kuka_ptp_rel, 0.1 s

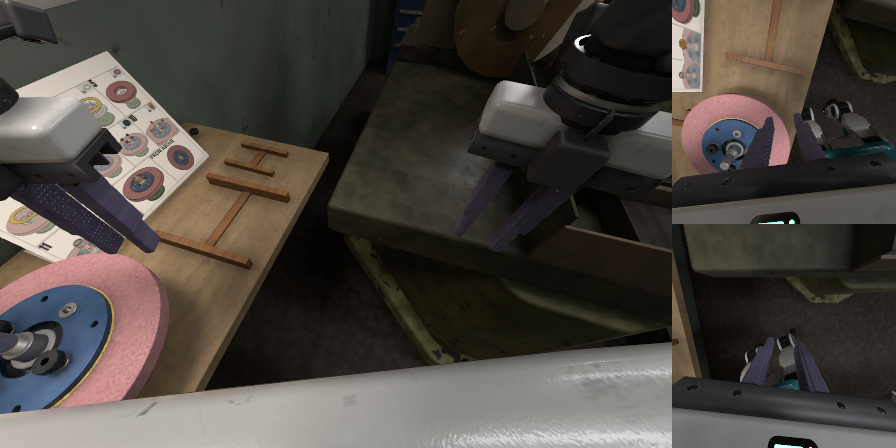R joints 146 54 -121 132 -56 83 100, 299 -211 221, 0 0 -100, -54 -84 0, 35. L joints 107 60 -79 127 -67 105 -112, 325 235 227, 0 1 -100, -5 -100 -1, 35. Torso joints 382. Base. Head -5 54. Camera 143 -7 481, 58 -6 -81, -9 -100 0

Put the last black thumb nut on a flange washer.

R: PTP_REL {A1 -0.09, A2 -0.09, A3 -0.03, A4 -0.12, A5 -0.03, A6 -0.03, A7 -0.06}
L: PTP_REL {A1 -0.06, A2 -0.02, A3 -0.04, A4 -0.12, A5 -0.08, A6 -0.01, A7 -0.11}
SET_base({forward -6.6, left 0.3, turn_left -2.95})
